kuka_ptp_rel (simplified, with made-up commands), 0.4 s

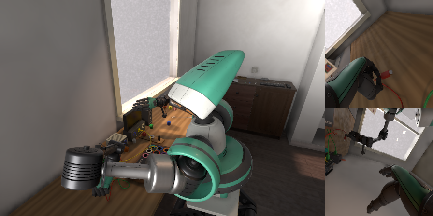R joints 14 56 7 113 140 -50 -134, 517 -212 295, 85 51 -14, -44 82 35, 96, tips 15 -12 123, 21 106 124, 4 106 125, -13 107 122, -28 104 102. L joints 120 38 -127 115 82 -95 161, 440 213 62, 2 -3 -100, -6 -100 3, 0, tips 17 -38 106, 19 -53 108, 7 -45 64, -10 -43 57, -22 -42 52. Torso joints 209. Base. Camera -47 621 746, 38 -83 -41, -91 -42 0

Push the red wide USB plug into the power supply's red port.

R: PTP_REL {A1 0.05, A2 0.09, A3 0.10, A4 0.10, A5 0.04, A6 0.05, A7 0.13}
L: PTP_REL {A1 -8.28, A2 -1.62, A3 0.27, A4 -4.07, A5 -4.70, A6 1.05, A7 3.23}
L: SET_little({little_x -0.3, little_y -0.3, little_z -1.2})
SET_torso({t1 -0.9})
